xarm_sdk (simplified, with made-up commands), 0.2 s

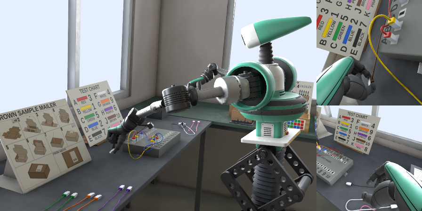R 542 -364 204, -17 47 -86, 93 36 1, 10, tips 15 29 124, 15 64 125, 6 44 74, -10 41 66, -22 39 60. L 620 285 32, 19 26 -95, -89 45 -5, 1, tips 15 -36 124, 16 -59 125, 7 -44 64, -10 -41 57, -21 -40 52. Base. Camera -427 1721 635, 49 -85 -21, -86 -51 6
right.set_servo_cartesian([542.0, -363.7, 204.2, 179.2, -30.1, 111.5])
right.set_gripper_position(85)
right.move_thumb(15.1, 29.3, 124.3)
right.move_index(15.2, 64.4, 125.1)
right.move_middle(6.1, 43.6, 74.2)
right.move_ring(-9.9, 40.6, 66.0)
right.move_little(-21.6, 39.1, 59.9)
left.set_servo_cartesian([620.0, 284.6, 32.5, -176.8, 18.3, -115.7])
left.set_gripper_position(5)
left.move_thumb(14.7, -36.0, 123.9)
left.move_index(16.4, -59.1, 124.9)
left.move_middle(6.8, -44.0, 64.0)
left.move_ring(-9.5, -40.6, 57.3)
left.move_little(-21.0, -40.2, 52.1)
base.move(0.0, 0.0, 0.0)

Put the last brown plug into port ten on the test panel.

right.set_servo_cartesian([542.0, -363.7, 203.7, 179.3, -30.1, 111.5])
right.move_thumb(15.1, 29.4, 124.3)
right.move_index(14.7, 64.3, 124.9)
right.move_middle(6.0, 43.7, 74.5)
right.move_ring(-9.9, 40.7, 66.1)
right.move_little(-21.4, 39.1, 59.8)
left.set_servo_cartesian([619.2, 285.1, 35.6, -176.9, 18.2, -115.8])
left.set_gripper_position(0)
left.move_thumb(16.7, -49.1, 119.8)
left.move_index(17.7, -47.4, 120.5)
left.move_middle(6.8, -44.8, 62.7)
left.move_ring(-10.3, -41.3, 56.6)
left.move_little(-20.5, -40.1, 52.1)
base.move(0.0, 0.1, 0.0)
